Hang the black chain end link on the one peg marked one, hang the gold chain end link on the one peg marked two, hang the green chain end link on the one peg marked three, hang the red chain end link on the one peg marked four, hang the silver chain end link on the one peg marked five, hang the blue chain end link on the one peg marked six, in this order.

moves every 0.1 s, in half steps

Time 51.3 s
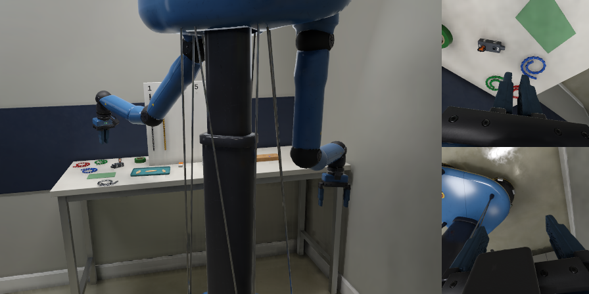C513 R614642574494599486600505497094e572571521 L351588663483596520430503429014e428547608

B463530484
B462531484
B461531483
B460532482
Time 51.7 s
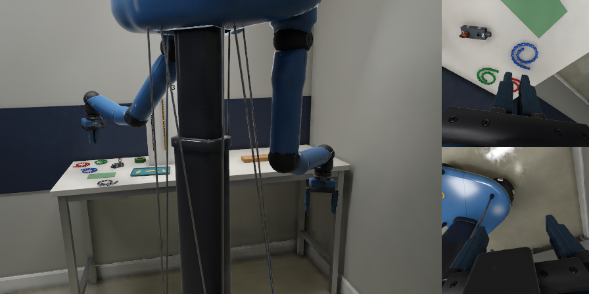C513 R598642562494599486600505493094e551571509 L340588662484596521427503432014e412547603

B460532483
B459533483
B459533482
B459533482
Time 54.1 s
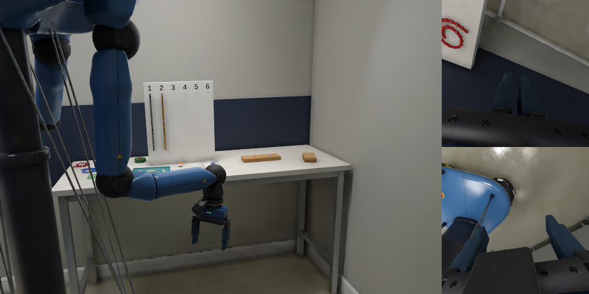C513 R489642499490599489594505465094e430571462 L269588668491596525411503455014e323547592

B482513492
B485512493
B487511494
B489509495
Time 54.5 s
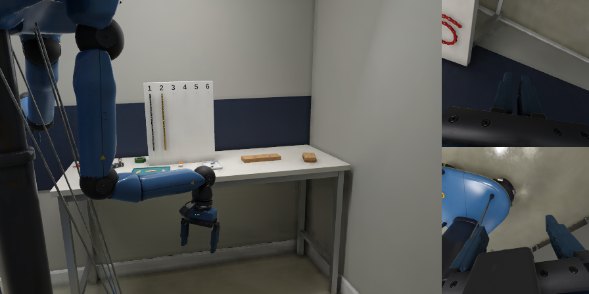C513 R480642496490599489593505463094e421571460 L264588670491596525410503457014e316547592

B491507496
B493505498
B496503499
B498501499
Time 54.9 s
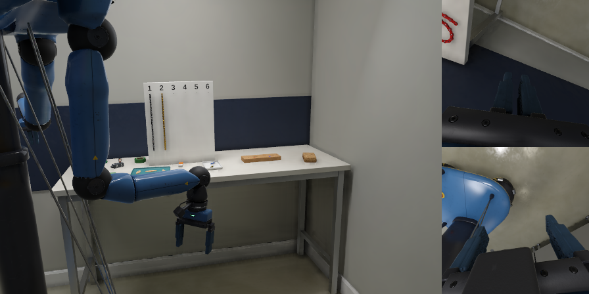C513 R477642495490599489593505462094e417571459 L262588670492596525409503458014e313547592

hold
hold
hold
hold
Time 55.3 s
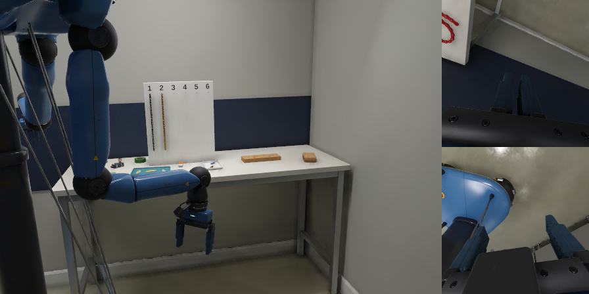C513 R477642495490599489592505462094e417571459 L263588670491596525409503458014e313547592

hold
B502505499
B507515496
B512524493
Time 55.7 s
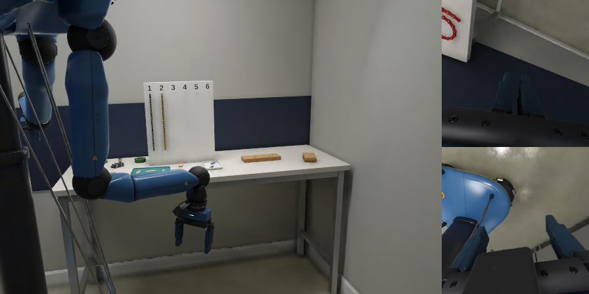C513 R477642496490599490592506462094e415571462 L263587672492596526409503458014e313547595

B512525494
B507516497
hold
hold
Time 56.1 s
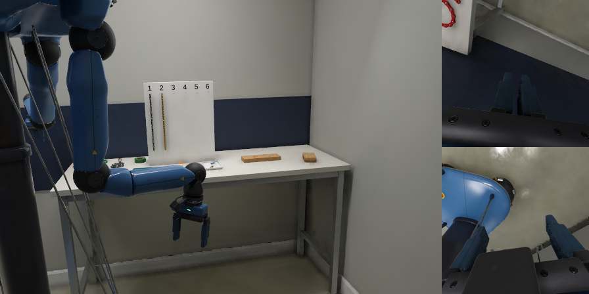C513 R473642505490599488592505461094e412571469 L262590684492597524409503459014e312547603

hold
hold
hold
hold
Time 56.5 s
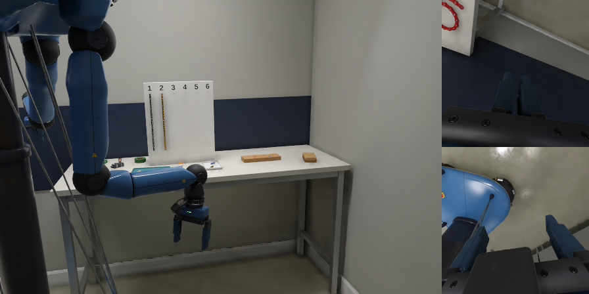C513 R474642503490599489592505461094e413571468 L262588682492596525409503460014e312547603

hold
hold
hold
L521496500497510501500
